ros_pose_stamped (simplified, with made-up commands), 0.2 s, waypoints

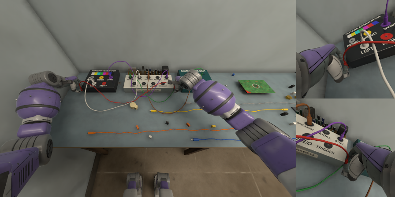R 570 -174 827, 2 6 -100, 98 -18 1, 1, tips 18 35 106, 19 57 108, 7 45 62, -10 43 56. L 569 441 828, 1 -7 -100, -98 -19 0, 1, tips 17 -35 106, 19 -57 108, 7 -45 62, -11 -43 56. Base. Head 0 55. Camera 150 0 1324, 57 0 -82, 0 -100 0
right_pose: {position: {x: 0.5699, y: -0.1742, z: 0.8267}, orientation: {x: -0.768, y: -0.639, z: -0.027, w: 0.019}}
right_gripper: {position: 0.0008}
right_thumb: {thumb_x: 0.0179, thumb_y: 0.0352, thumb_z: 0.1060}
right_index: {index_x: 0.0190, index_y: 0.0573, index_z: 0.1083}
right_middle: {middle_x: 0.0067, middle_y: 0.0447, middle_z: 0.0624}
right_ring: {ring_x: -0.0099, ring_y: 0.0433, ring_z: 0.0556}
left_pose: {position: {x: 0.5685, y: 0.4406, z: 0.8276}, orientation: {x: 0.771, y: -0.636, z: 0.026, w: 0.021}}
left_gripper: {position: 0.0006}
left_thumb: {thumb_x: 0.0172, thumb_y: -0.0355, thumb_z: 0.1060}
left_index: {index_x: 0.0187, index_y: -0.0571, index_z: 0.1083}
left_middle: {middle_x: 0.0067, middle_y: -0.0449, middle_z: 0.0624}
left_ring: {ring_x: -0.0107, ring_y: -0.0432, ring_z: 0.0560}
base: {forward: 0.0000, left: 0.0000, turn_left: 0.000}
head: {pan: 0.001, tilt: 0.960}

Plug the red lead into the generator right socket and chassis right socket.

right_pose: {position: {x: 0.5691, y: -0.1676, z: 0.8243}, orientation: {x: -0.768, y: -0.640, z: -0.007, w: 0.007}}
right_gripper: {position: 0.0000}
right_thumb: {thumb_x: 0.0182, thumb_y: 0.0406, thumb_z: 0.1036}
right_index: {index_x: 0.0189, index_y: 0.0523, index_z: 0.1053}
right_middle: {middle_x: 0.0067, middle_y: 0.0443, middle_z: 0.0630}
right_ring: {ring_x: -0.0099, ring_y: 0.0430, ring_z: 0.0558}
left_pose: {position: {x: 0.5683, y: 0.4337, z: 0.8242}, orientation: {x: 0.772, y: -0.636, z: 0.009, w: 0.005}}
left_gripper: {position: 0.0000}
left_thumb: {thumb_x: 0.0184, thumb_y: -0.0397, thumb_z: 0.1042}
left_index: {index_x: 0.0194, index_y: -0.0531, index_z: 0.1065}
left_middle: {middle_x: 0.0067, middle_y: -0.0450, middle_z: 0.0630}
left_ring: {ring_x: -0.0103, ring_y: -0.0429, ring_z: 0.0561}
